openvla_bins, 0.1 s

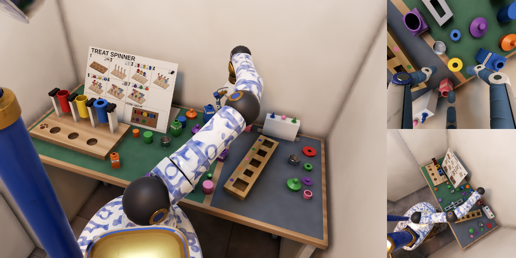R 153 -71 1178, -6 75 66, -8 -67 74, 65, tips 0 -40 146, 35 20 146, -35 20 146. Base. Camera 838, 5 -75 -66

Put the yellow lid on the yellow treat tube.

129 135 138 129 125 125 117 128 128 128 128 128 128 128 128 128 128 128 128
